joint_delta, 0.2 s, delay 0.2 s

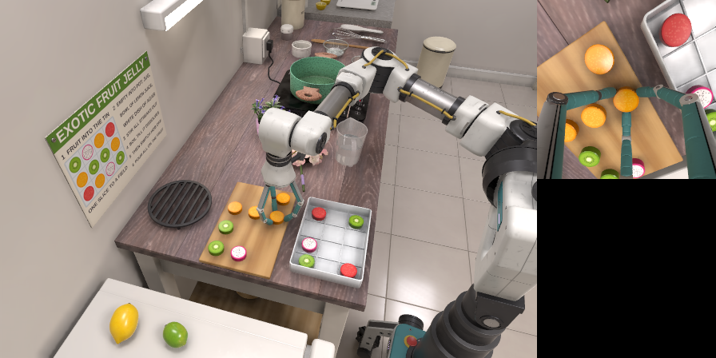R joints 107 23 -92 107 98 -89 -44, 560 20 26, 1 0 -100, -61 79 -1, 36, tips 0 -25 200, 20 12 200, -21 12 200. Torso joints 251. Base. Camera 303 640 808, 30 -66 -69, -91 -41 0

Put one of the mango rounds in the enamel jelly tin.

R530505513513534486510484t500504499i495498498m506496498
